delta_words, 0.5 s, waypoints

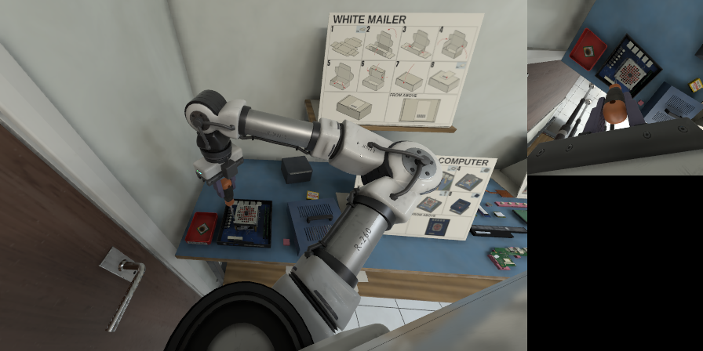R -104 375 322, 1 100 0, 65 -1 76, 31. Base. Head -16 45. Camera 620, 0 71 71, 100 0 0

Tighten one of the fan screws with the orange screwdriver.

R near 2 tipnear 1 ccw 67 close 10 E500500
